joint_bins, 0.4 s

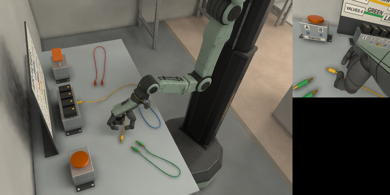R joints 13 -3 119 -2 -74 37, 571 -85 36, 25 28 -93, 74 -68 0, 13, tips 22 34 128, 23 79 130, 8 52 89, -14 48 80. Torso joints 670. Base. Camera 995 446 1013, -50 -46 -74, -72 69 5

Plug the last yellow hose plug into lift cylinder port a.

119 128 109 122 147 136 28 128 129 127 128 127 128 128 128 128 128 128 128 128 128 128 128
